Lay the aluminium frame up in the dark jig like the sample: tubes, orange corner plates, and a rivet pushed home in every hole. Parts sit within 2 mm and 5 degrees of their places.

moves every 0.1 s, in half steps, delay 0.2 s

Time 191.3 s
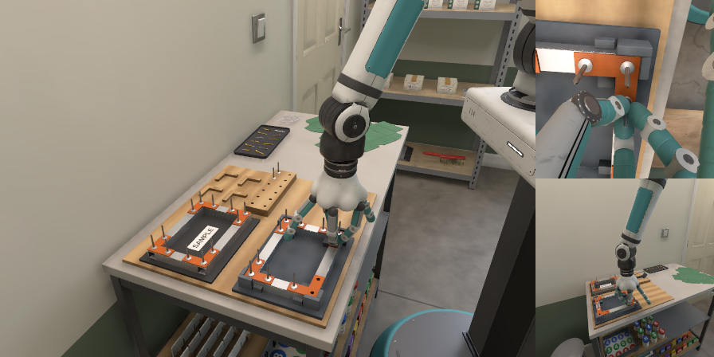C530 R525624410500600500528500404000t500493646i596469642m506506647r495506647l411471645e574474425

Rt500501499m499498499r501499499
Rt500499500m500501500r500501500
R503498503
Rt500499500m501501500r499501500
R501494501
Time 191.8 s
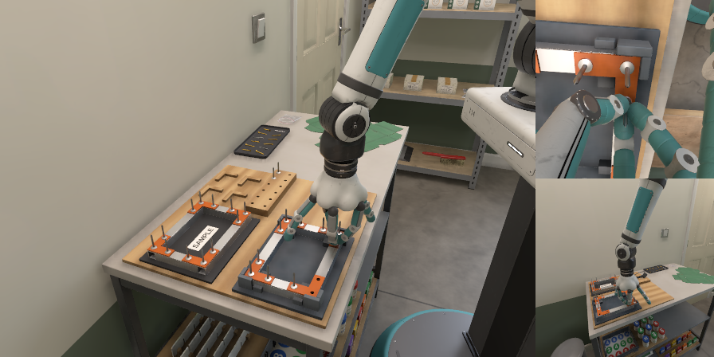C530 R525624410500600500528500404002t500492646i596469642m506507648r494507647l411471645e574473425

R501482501t500497500m502502500r498502500
R501468501t500495500i505498496m503504499r497504500l492497496
R503446503i509497494m502504499r498504500l487496492
R499426507i513496490l482494488
R492420526m500502500r500501500l485495489
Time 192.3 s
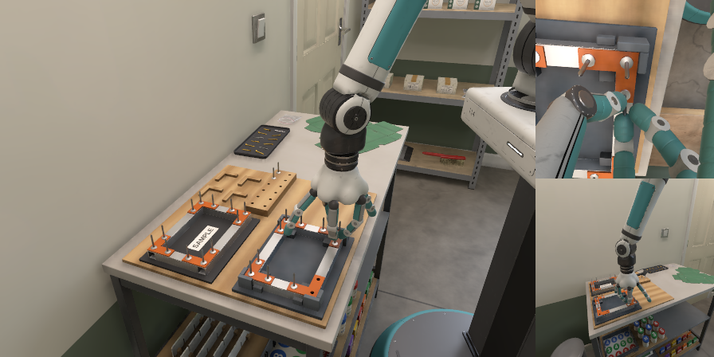C530 R525617410500600500528500404010t500487646i600468640m509510647r492510647l405469642e579470427

R483428547i508497493
R472456573i505498495m499500500l494498495
R464484590l496499497
R459498597
R462500597i501500499
